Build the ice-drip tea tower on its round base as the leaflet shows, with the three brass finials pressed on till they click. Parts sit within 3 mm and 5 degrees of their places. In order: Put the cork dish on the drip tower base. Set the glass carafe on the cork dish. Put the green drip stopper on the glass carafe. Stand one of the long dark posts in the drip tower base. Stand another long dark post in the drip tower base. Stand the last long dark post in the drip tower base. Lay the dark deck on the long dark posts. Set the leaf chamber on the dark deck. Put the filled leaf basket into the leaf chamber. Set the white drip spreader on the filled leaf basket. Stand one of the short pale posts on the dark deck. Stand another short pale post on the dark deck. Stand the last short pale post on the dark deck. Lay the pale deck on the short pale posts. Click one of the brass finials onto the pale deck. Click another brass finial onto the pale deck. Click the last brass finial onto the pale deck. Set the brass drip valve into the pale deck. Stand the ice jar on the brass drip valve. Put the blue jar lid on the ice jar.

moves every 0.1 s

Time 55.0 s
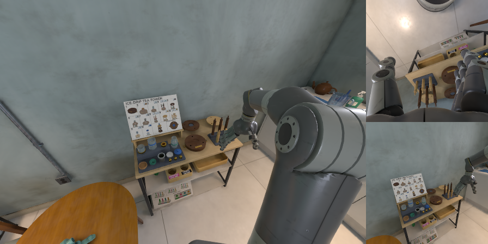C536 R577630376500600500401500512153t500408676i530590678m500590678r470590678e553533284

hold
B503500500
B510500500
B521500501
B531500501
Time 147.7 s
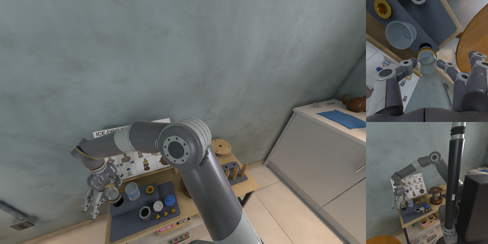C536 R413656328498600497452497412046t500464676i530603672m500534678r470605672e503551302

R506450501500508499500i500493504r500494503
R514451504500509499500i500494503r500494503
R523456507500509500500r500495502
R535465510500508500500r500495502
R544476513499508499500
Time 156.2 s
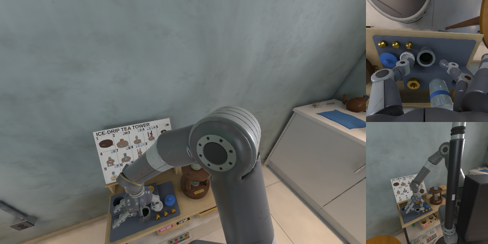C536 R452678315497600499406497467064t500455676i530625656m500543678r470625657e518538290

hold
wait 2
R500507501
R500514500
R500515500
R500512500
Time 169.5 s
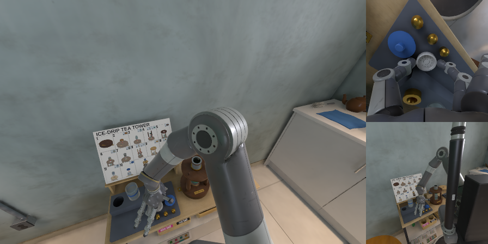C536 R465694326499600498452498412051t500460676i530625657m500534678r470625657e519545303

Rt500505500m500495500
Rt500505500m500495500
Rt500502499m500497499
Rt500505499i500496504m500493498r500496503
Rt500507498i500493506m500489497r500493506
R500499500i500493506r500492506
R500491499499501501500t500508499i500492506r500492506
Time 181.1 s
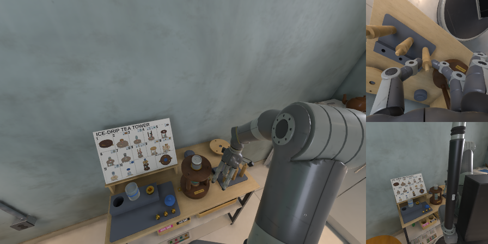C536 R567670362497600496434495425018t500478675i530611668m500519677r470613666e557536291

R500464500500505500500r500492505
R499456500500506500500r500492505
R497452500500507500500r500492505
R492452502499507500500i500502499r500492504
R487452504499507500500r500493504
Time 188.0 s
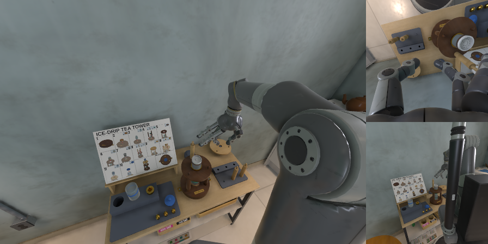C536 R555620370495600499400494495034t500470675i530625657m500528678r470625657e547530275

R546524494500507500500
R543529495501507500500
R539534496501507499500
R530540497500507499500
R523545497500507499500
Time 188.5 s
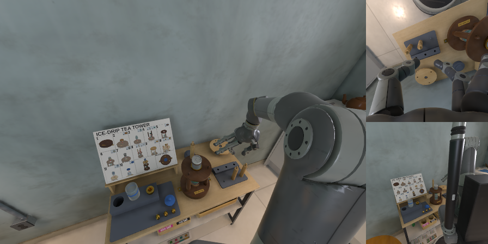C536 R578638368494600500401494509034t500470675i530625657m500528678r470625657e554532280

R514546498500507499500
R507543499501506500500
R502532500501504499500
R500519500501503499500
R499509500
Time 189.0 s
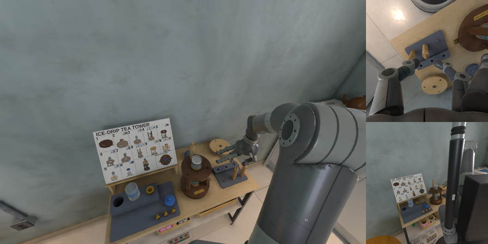C536 R582657367495600501402495519034t500470675i530625657m500528678r470625657e558535288

R500504500
R500501500500500500500
R499501500
hold
hold
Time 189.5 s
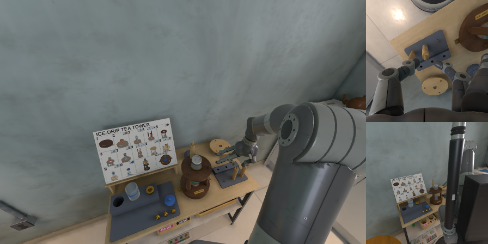C536 R582659367495600501402495519034t500470675i530625657m500528678r470625657e558536289

hold
R500507501
R500515501
R500522501
R500525500
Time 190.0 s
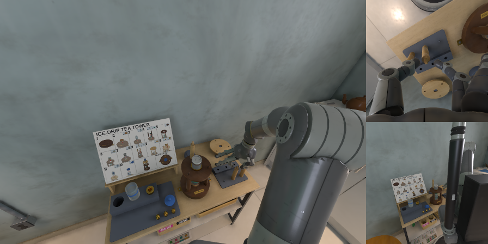C536 R582666368495600501402495519034t500470675i530625657m500528678r470625657e559537292

R500521500
R500514500
R500508499
R500505499
hold
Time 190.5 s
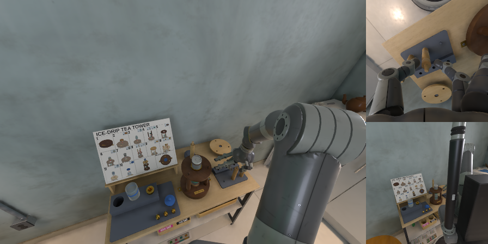C536 R582673367495600501402495519034t500470675i530625657m500528678r470625657e561539296

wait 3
Rt500503500m500497500
Rt500504500m500496500
Rm500496500
Rt500504500m500496500
Rt500504500m500496500
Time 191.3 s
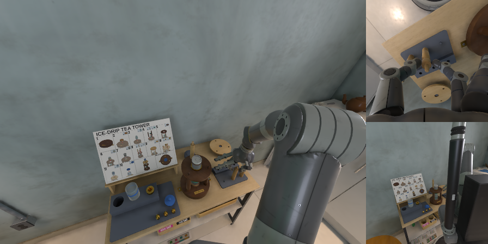C536 R582672368495600501402495519025t500475675i530625657m500523678r470625657e561539296

Rt500504500m500496500
Rt500504500m500496500
Rt500501500m500497499r500499501
Rt500505498i500495504m500490496r500495504
Rt500510496i500493506m500483493r500493506
R500499500t500512495i500493506m500481492r500492506
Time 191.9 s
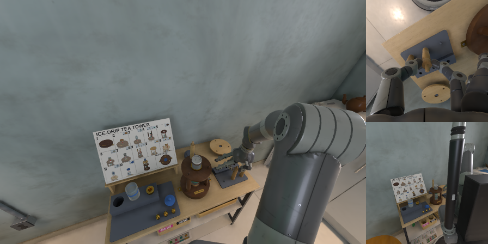C536 R582672368495600501402495519019t500478675i530620661m500519677r470620661e561539296

R500491500t500512496i500492506m500481493r500492506
R500481500500499500500i500492506r500492506
R497469497500497500500i500492505r500492505
R494460492500495500500i500492505r500492505
R488457483500494500500i500492505r500492505
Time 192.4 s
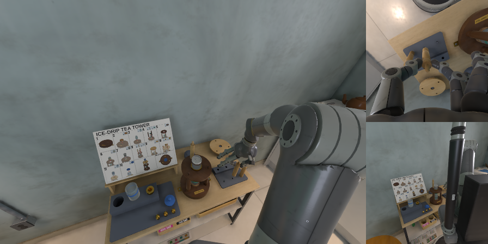C536 R580657365495600501401495513018t500478675i530608669m500519677r470607669e557535287

R482461475499493500500i500492505r500492505
R477468469499493500500i500492505r500492505
R474474464499493501500i500492504r500491504
R471478462499494501500
R470479463499494500500
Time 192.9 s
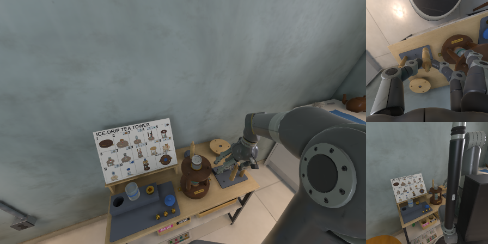C536 R566641347495600501400495501018t500478675i530597675m500519677r470595676e546528264

R467478467499493500500i500497501m500482493r500499501
R463477472499493501500
R460476479498493501500
R457476487498494500500
R455476497499494500500
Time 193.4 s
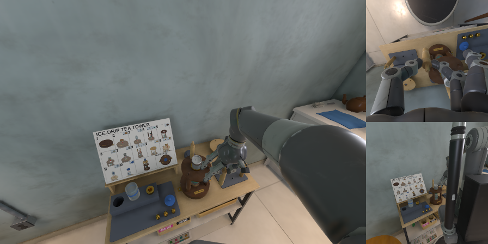C536 R544627335496600500401496488018t500478675i530594676m500519677r470595676e537528242

R454477504499493501500
R455478510499493501500
R455479515499493501500
R455479518499493501500
R457482518500494501500
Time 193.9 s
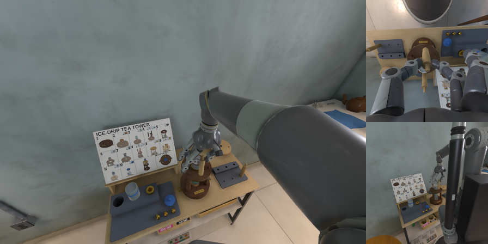C536 R519615342496600499403496475018t500478675i530594676m500519677r470595676e538527246

R461496516500494501500
R467509513500494501500
R481515508500496501500
R494514502501498501500
R501509499501499501500
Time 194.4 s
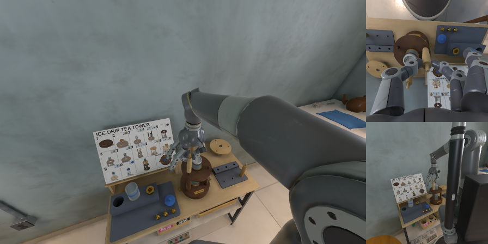C536 R508620347495600498405495468018t500478675i530594676m500519677r470595676e539527256

R501505500
hold
hold
hold
hold
hold
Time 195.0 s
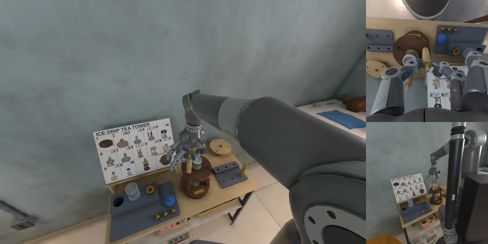C536 R508621347495600498406495468018t500478675i530594676m500519677r470595676e539527256

hold
hold
R501504500
R501507500
R501507499
R500506499
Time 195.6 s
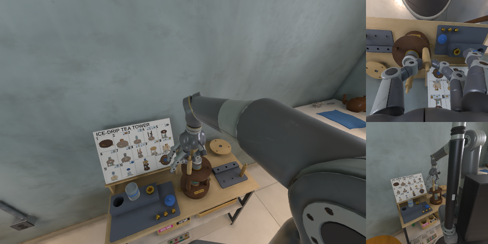C536 R508623347495600498406495468018t500478675i530594676m500519677r470595676e539527257

R500505500
R500506500
R500507500
R500508500
R500507500
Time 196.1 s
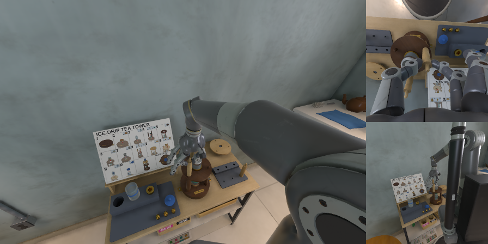C536 R508627347495600498406495468018t500478675i530594676m500519677r470595676e539527258

hold
R500501500
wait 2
Rt500506498m500491497
R500500500t500501500m500499500
Rt500498500m500501500
Rt500497500m500502500
Rt500496500m500503500
Rt500494500i500509496m500506500r500509496
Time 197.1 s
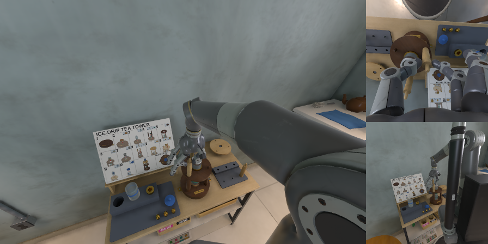C536 R508628347495600498406495468024t500475675i530594676m500522678r470595676e539527258

Ri500519490r500517491
Ri500520488r500521487
Ri500516489m500502500r500518487
Ri500512490
Ri500509493r500508493
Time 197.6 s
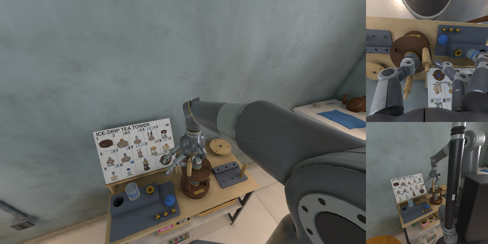C536 R508628347495600498406495468034t500470675i530618662m500527678r470619661e539527258

R500499500r500505496
R500494500i500503498
R500485500
R502474500
R506462501
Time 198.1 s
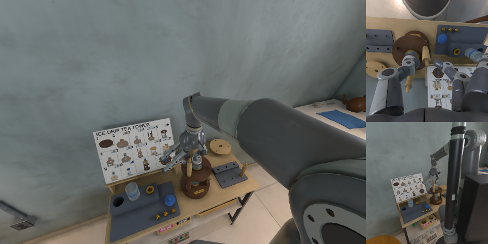C536 R508621347495600499406495468035t500470675i530625657m500528678r470625657e539527256

R516462504
R531472509
R542490513
R546509514
R546521514
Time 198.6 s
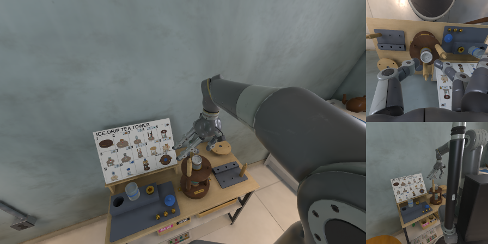C536 R526611352494600499406494467035t500470675i530625657m500528678r470624657e540527256

R545525513
R545525512
R545525513
R545526513
R545526513
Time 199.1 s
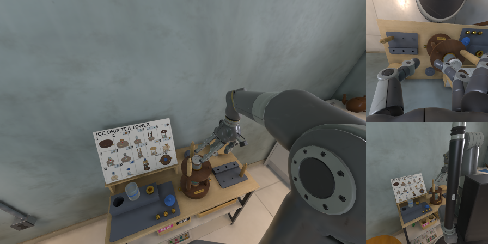C536 R551625359494600498406494468035t500470675i530625657m500528678r470624657e545528266

R544525512
R544525513
R544525513
R544525513
R544525513
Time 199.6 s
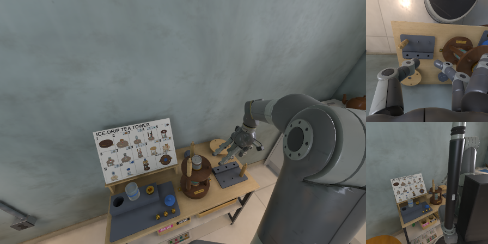C536 R576639366494600498406494468035t500470675i530625657m500528678r470624657e553532281

R544525513
R542527512
R536529510
R525527507
R512521504
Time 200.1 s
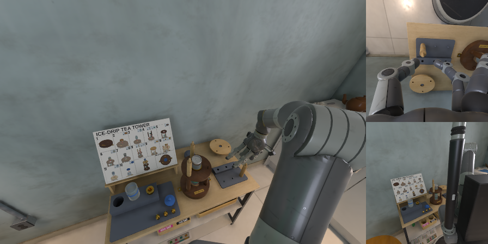C536 R596655372494600498406494468035t500470675i530624657m500528678r470624657e564539294

R502513501
R499506500
R500502500
R500501500
hold
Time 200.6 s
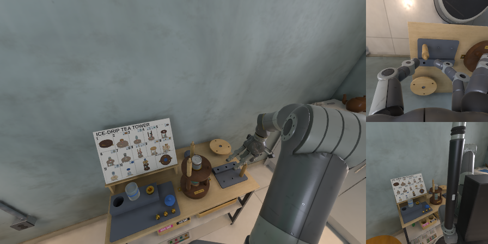C536 R597659372495600498406495468035t500470675i530624657m500528678r470624657e565540295

hold
hold
hold
R500508501
R500516501
R500523501
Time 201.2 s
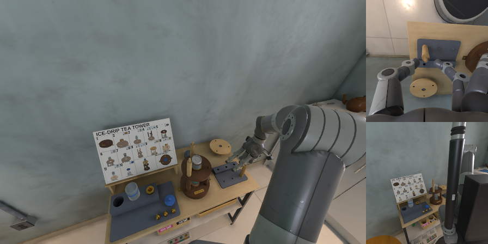C536 R597663373495600498406495468035t500470675i530624657m500528678r470624657e566542297

R500524500
R500521500
R500514500
R500508500
R500504500
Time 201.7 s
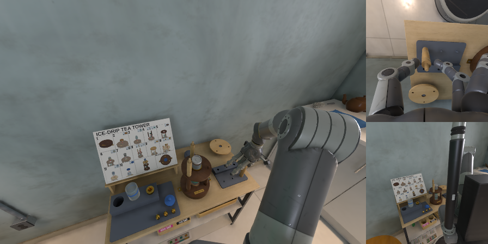C536 R597672373495600498406495468035t500470675i530624657m500528678r470624657e568545301

hold
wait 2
R500500500t500504500m500496500
hold
Rt500504500m500496500
Rt500504500m500496500
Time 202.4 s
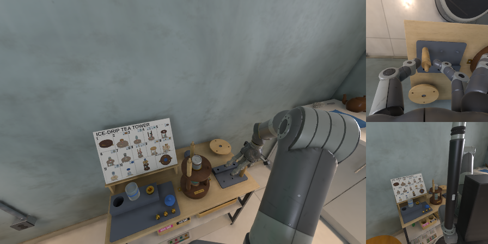C536 R597672373495600498406495468028t500473675i530624657m500524678r470624657e569545301

Rt500504500m500496500
Rt500504500m500496500
Rt500504500m500496500
Rt500502500m500496499
Rt500506498i500497503m500489496r500497503
Rt500511496i500493506m500482493r500493506
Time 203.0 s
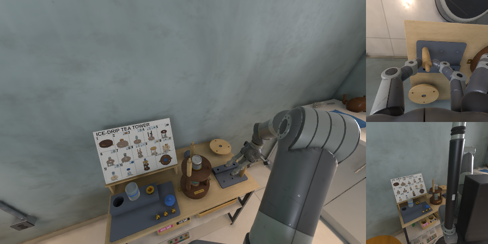C536 R597672373495600498406495468020t500477676i530624658m500520678r470624658e569545301

R500496500t500512495i500491508m500481492r500491508
R500487500t500513495i500492506m500481492r500492506
R497476499i500491506r500491506
R492466498i500494504r500494504
R483461496
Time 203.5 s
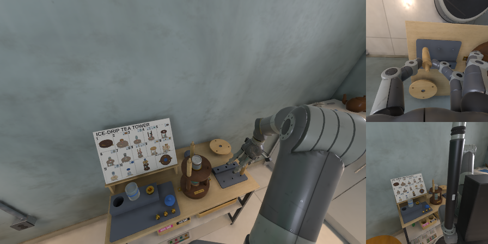C536 R596663372495600499406495468018t500478675i530606671m500519677r470606671e566541296

R473463493
R466467490i500503498r500503498
R462469490
R460471490
R461471489
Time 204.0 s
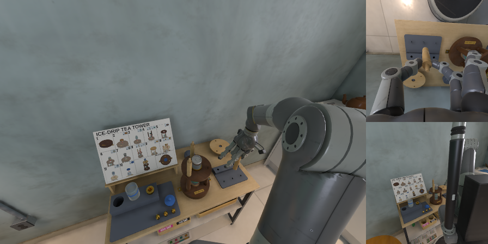C536 R577644368495600499406495468018t500478675i530604673m500519677r470604673e555533282

R461471489
R460471490
R460472490
R461472490
R461471489
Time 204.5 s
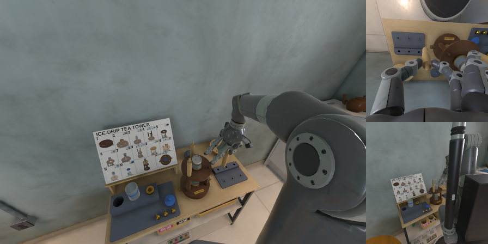C536 R555628361495600499406495468018t500478675i530604673m500519677r470604673e546529269

R461471490
R462476490
R464486491
R473497493
R488507497
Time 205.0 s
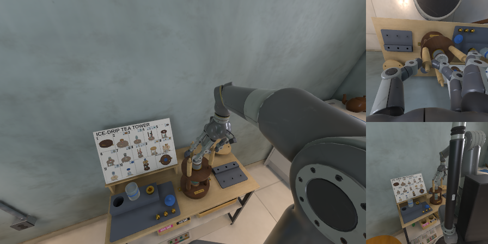C536 R536618356496600499405495468018t500478675i530604673m500519677r470604673e542527261

R498510500
R500507501
hold
R500501499
hold
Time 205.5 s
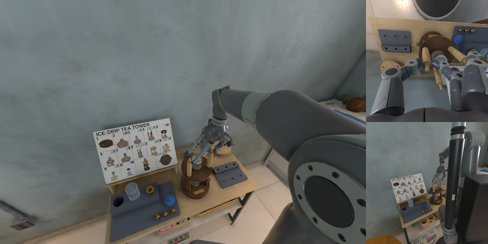C536 R535621356495600498406495468018t500478675i530604673m500519677r470604673e542528261

hold
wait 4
R500503500
R500506501
R500507501
R500506500
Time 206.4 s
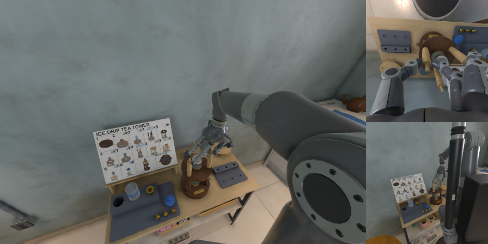C536 R535623356495600498406495468018t500478675i530604673m500519677r470604673e542528262

R500505499
R500505500
R500507500
R500509500
R500507500
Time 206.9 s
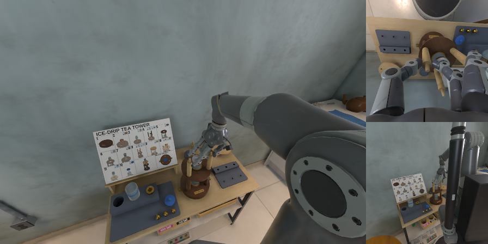C536 R535627356495600498406495468018t500478675i530604673m500519677r470604673e542528263

R500503500
hold
R500501500
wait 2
Rt500510497i500503498m500486495r500503498
Rt500503499i500501499m500495499r500501499
R500500500t500499500i500501500m500501500r500501500
Rt500498500m500502500
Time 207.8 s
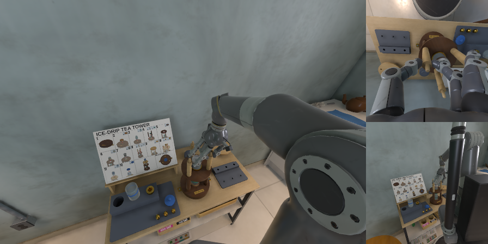C536 R535628356495600498406495468021t500477675i530603674m500520678r470602674e542528264

Rt500497500i500502499m500503500r500502499
Rt500496500m500503500
Rt500487500i500510493m500512500r500510493
Ri500510493m500512500r500510493
Ri500515489r500515489
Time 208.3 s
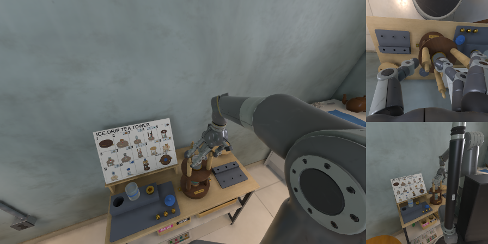C536 R535628356495600498406495468041t500467676i530611668m500531678r470611668e542528264

Rt500496500
Ri500509493r500509492
R500499500i500505495
R500497500i500503497
R500490500i500504496r500502498
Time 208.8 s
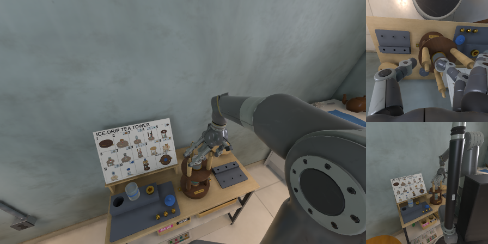C536 R535627356495600498406495468049t500463676i530620661m500535678r470623658e542528263

R501482500i500503497
R502470502500500499500i500503497
R504462507i500503497
R509466519i500503497
R517478532i500503497
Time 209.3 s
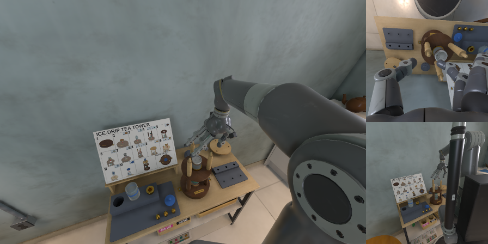C536 R537611360496600499406496467049t500463676i530619662m500535678r470624657e543528264

R521499540
R522516541i500506494
R522524540
R521527539501500499500
R521528539
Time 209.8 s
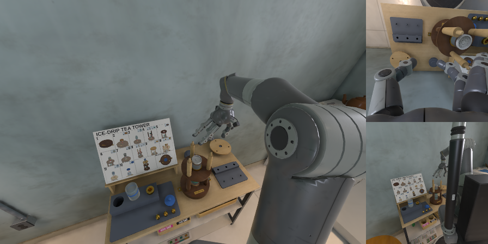C536 R548618382496600498405496468049t500463676i530619662m500535678r470624657e549533286

R521528539
R521528540
R521528539
R521528539501500499500
R521527539
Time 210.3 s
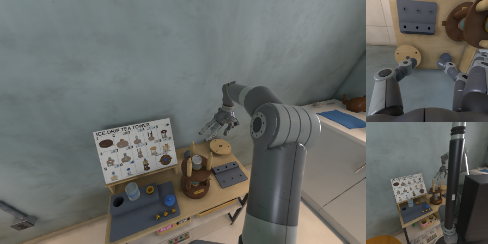C536 R560633404497600498405496468049t500463676i530619662m500535678r470624657e555546308

R521528539502500499500
R521529539
R521531537
R519534535
R516539531
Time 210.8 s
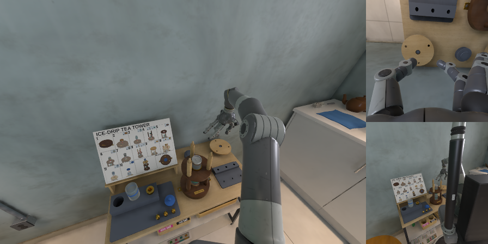C536 R571649424497600498405497468049t500463676i530619662m500535678r470624657e560567328

R513543526
R510547519501500499500
R507549513
R504548508502500499500
R502544503
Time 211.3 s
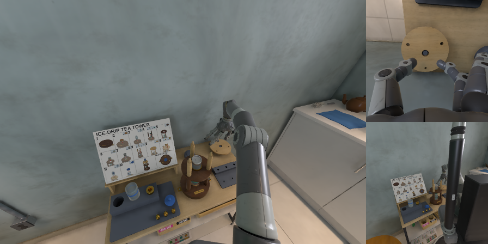C536 R576674433498600499405498468049t500463676i530619662m500535678r470624657e563585338

R501532500
R500520500
R500510500
R500505500
R500502500
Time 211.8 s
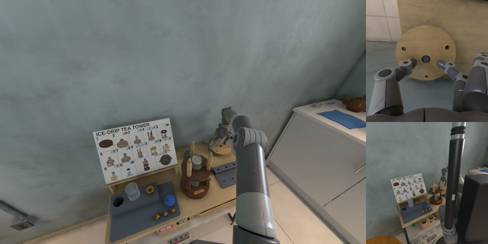C536 R576684434499600500405498468049t500463676i530619662m500535678r470624657e564588340

hold
hold
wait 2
Rt500495501m500505501
Rt500474503i500504496m500524502r500499501
Rt500445497i500501498m500555497r500497502
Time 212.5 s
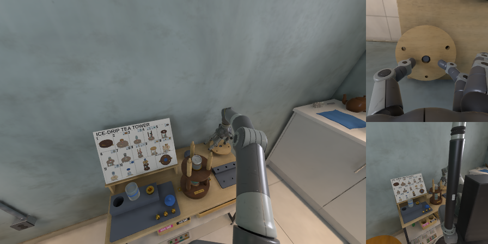C536 R576685434499600500405499468063t500456677i530619662m500542679r470624657e564588340

Rt500431484i500503496m500566487r500496502
Rt500443480i500501497m500555482r500496502
Rt500465482i500498500m500532485
Rt500483488i500500497m500516490r500499500
Rt500492493i500503496
